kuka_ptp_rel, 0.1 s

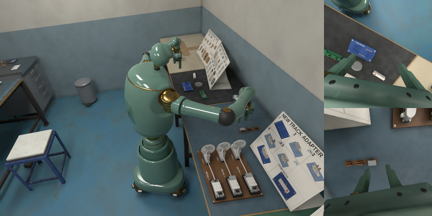R joints 103 57 -97 93 -121 102 100, 532 -344 125, 0 -1 -100, -99 10 0, 40. L joints 56 74 -24 110 149 -150 90, 422 439 214, 0 0 -100, 0 100 0, 110. Torso joints 260. Base. Camera -226 -1116 1055, 22 75 -62, 93 -35 -10

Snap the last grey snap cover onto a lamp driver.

R: PTP_REL {A1 -2.49, A2 -1.39, A3 0.41, A4 -2.70, A5 -0.04, A6 -2.40, A7 1.49}
L: PTP_REL {A1 0.04, A2 0.04, A3 -0.03, A4 0.08, A5 0.04, A6 0.01, A7 0.06}
